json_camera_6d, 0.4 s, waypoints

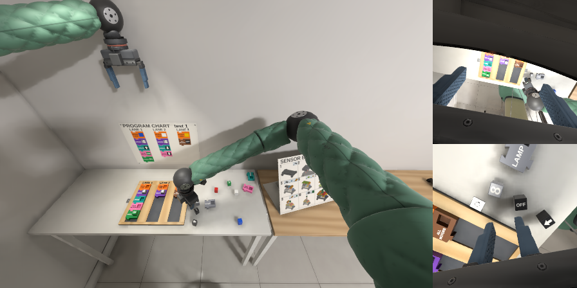R -135 302 725, -1 77 64, 68 47 -56, 30. L -345 -241 585, 0 78 63, 100 0 0, 110. Camera 760, 0 -77 -63
{"right": {"position": [-0.135, 0.302, 0.725], "rotation": [0.731, -0.430, 0.531, 0.683, 0.471, -0.559], "gripper": 0.030}, "left": {"position": [-0.345, -0.241, 0.585], "rotation": [0.002, -0.631, 0.776, 1.000, 0.004, 0.000], "gripper": 0.110}}

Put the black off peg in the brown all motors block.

{"right": {"position": [-0.102, 0.312, 0.720], "rotation": [0.798, -0.380, 0.468, 0.603, 0.508, -0.616], "gripper": 0.030}, "left": {"position": [-0.346, -0.241, 0.586], "rotation": [0.002, -0.632, 0.775, 1.000, 0.004, 0.000], "gripper": 0.110}}
